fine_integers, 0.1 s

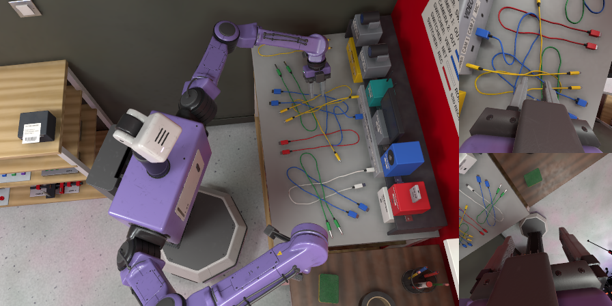R 490 -114 436, 0 0 -100, 0 -100 0, 94. L 416 566 90, 22 -39 -89, -88 -48 -1, 33. Base. Camera 423 -266 1528, -17 32 -93, 95 31 -7
48985,-11427,43628,-31411,18,-14,9400,41557,56550,8962,24541,-14499,5901,3262,0,0,0

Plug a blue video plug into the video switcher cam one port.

48991,-11415,43623,-31410,18,-14,9400,38999,55649,8944,21430,-18173,4931,3262,5,0,-2
